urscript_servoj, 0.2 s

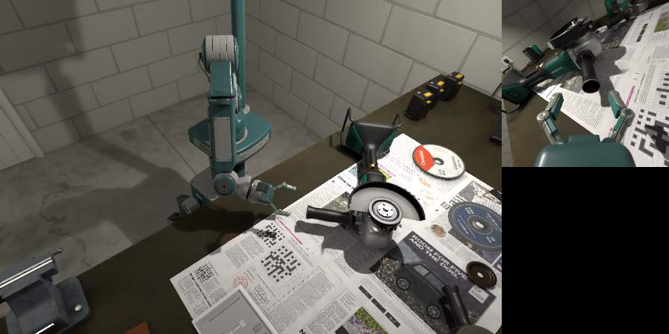R joints 43 30 116 96 73 60, 512 -200 85, 83 52 -19, 41 -81 -43, 64. Base. Camera 803 -683 816, -47 50 -73, 72 69 1
servoj([0.7522, 0.5305, 2.0289, 1.6796, 1.2679, 1.0386])
rq_move(21)
set_base([0.000, 0.000, 0.0000])

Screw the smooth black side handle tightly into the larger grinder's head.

servoj([0.7609, 0.4411, 2.0250, 1.5657, 1.1762, 1.0842])
rq_move(14)
set_base([0.000, 0.000, -0.0001])
